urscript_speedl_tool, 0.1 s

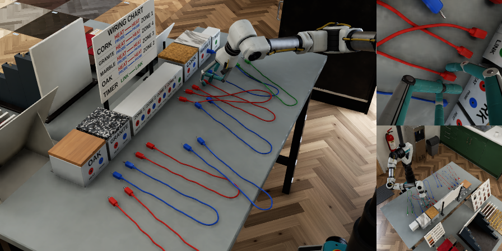R 86 927 1432, -35 89 29, -68 -46 57, 39, tips 0 37 173, 18 10 199, -17 10 199. Base. Camera 936, 0 62 78, 100 0 0

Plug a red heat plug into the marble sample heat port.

speedl(in_tool([0.000, 0.000, 0.000, 0.00, 0.00, 0.00]), a=5)
rq_move(218)
set_thumb([0.000, 0.000, 0.000])
set_index([-0.050, -0.030, 0.005])
set_middle([0.049, -0.030, 0.005])
set_base([0.000, 0.000, 0.00])
